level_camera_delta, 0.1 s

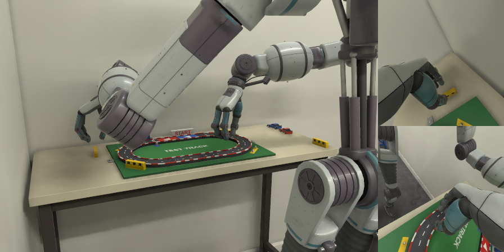R 137 335 1197, -1 100 1, -66 0 -75, 30, tips 21 33 153, 30 83 155, 6 83 155. L -356 351 1245, 1 100 0, 95 -1 30, 30, tips 22 -32 153, 30 -83 155, 6 -83 154. Base. Camera 418, 0 25 97, 100 1 0

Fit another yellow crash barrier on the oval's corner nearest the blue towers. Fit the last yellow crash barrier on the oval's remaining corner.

R555500517499507499501t500500500i500500500m500500500 L500515500500499500500t500500500i500499499m500500500 B500500500
